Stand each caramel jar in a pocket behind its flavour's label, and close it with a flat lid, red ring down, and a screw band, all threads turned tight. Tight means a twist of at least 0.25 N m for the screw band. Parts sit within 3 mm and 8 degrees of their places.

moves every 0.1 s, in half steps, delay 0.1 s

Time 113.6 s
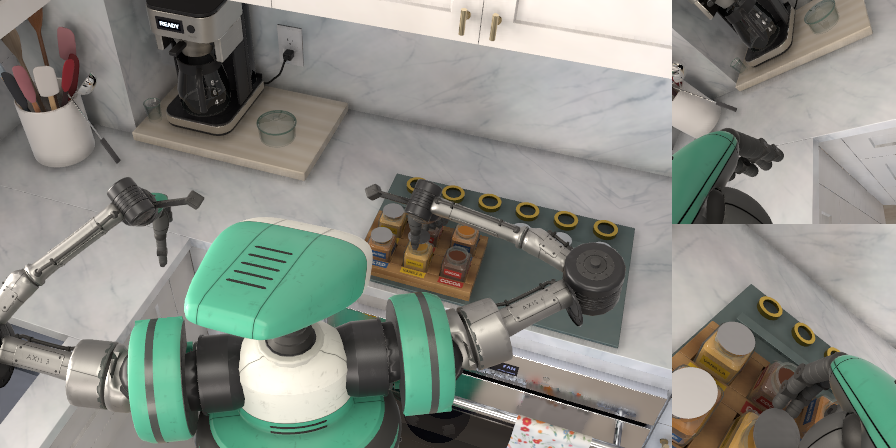C545 R538787532497600501534500594044t515517624i523575625m507576626r490540564l479539559e599738453 L411762505500600499510499401096t515512623i521394624m504394625r487393622l472396602e350744433

R499522498
R500514500t500501500
R500506500
Rt500499500i500501500m500501500
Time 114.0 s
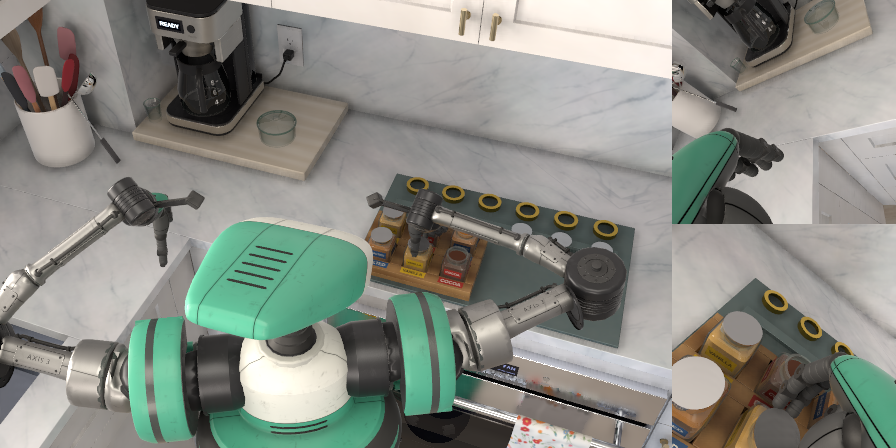C545 R539792532496600502534500594044t515517624i523575625m507576626r490540564l479539559e600739453 L411762505500600499510499401096t515512623i521394624m504394625r487393622l472396602e350744433

Rt500498500i500502500m500502500
Rt500497500i500503500m500503500
Rt500497500i500503500m500503500
R500500500t500497500i500504500m500504500r500500501
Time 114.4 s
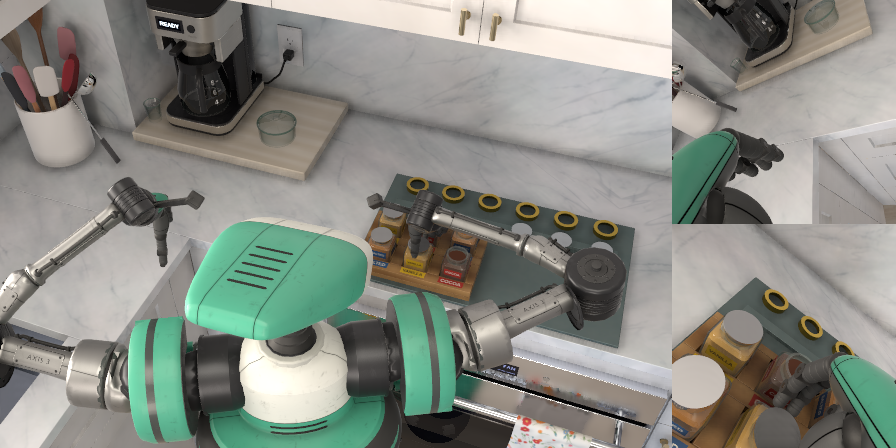C545 R539792532496600502534500594047t515515624i523577625m507578626r490540564l479539559e600739453 L411762505500600499510499401096t515512623i521394624m504394625r487393622l472396602e350744433

Rl500500501
hold
Rr500500501
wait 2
R503472501m500499500e503506497
